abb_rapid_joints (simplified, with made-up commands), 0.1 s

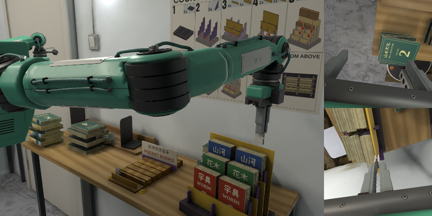R joints 110 78 -104 76 93 -97 -87, 534 -670 1057, 0 1 -100, 100 -8 0, 8. L joints 131 85 -115 114 -81 102 -151, 442 490 1096, 1 0 -100, 0 -100 0, 110. Torso joints 628. Base. Camera -147 -945 1283, 70 67 -24, 69 -73 -1
T_ROB_R: MoveAbsJ [110.2,78.2,-103.8,76.5,93.0,-96.7,-87.2], v10, fine, tool0;
T_ROB_R: g_MoveTo 7.7;
T_ROB_L: MoveAbsJ [131.3,85.2,-115.4,113.8,-80.8,102.5,-151.1], v10, fine, tool0;
T_ROB_L: g_MoveTo 110.0;
Set_torso [628.0];
Set_base [0.0,0.0,0.0];

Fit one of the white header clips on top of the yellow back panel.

T_ROB_R: MoveAbsJ [109.4,78.9,-103.8,77.3,93.2,-95.5,-87.1], v60, fine, tool0;
T_ROB_R: g_MoveTo 7.1;
